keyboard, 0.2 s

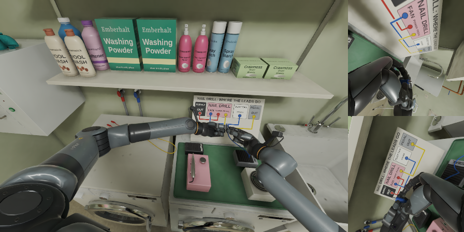R 268 463 420, -77 6 63, 55 55 62, 15, tips 17 24 124, 25 69 125, 6 44 75, -13 40 67. L 262 453 432, 92 -30 -26, -39 -81 -44, 0, tips 15 -34 106, 25 -55 110, 6 -45 64, -14 -43 56. Base. Camera 703, 0 66 75, 100 0 0

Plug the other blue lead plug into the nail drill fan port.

R> a3 f2 w2 i2 e1 j2 x1
